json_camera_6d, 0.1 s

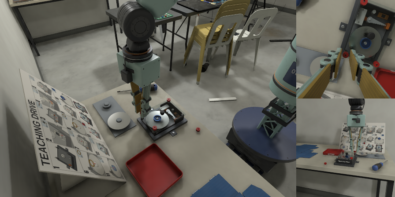R -26 43 696, 2 73 68, 69 48 -54, 23. Base. Camera 1360, -3 -73 -68
{"arm": {"position": [-0.026, 0.043, 0.696], "rotation": [0.725, -0.481, 0.493, 0.688, 0.482, -0.542], "gripper": 0.023}, "base": [0.000, 0.000, 0.000]}

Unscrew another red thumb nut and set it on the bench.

{"arm": {"position": [-0.026, 0.043, 0.696], "rotation": [0.924, -0.276, 0.265, 0.382, 0.623, -0.682], "gripper": 0.023}, "base": [0.000, 0.000, 0.000]}
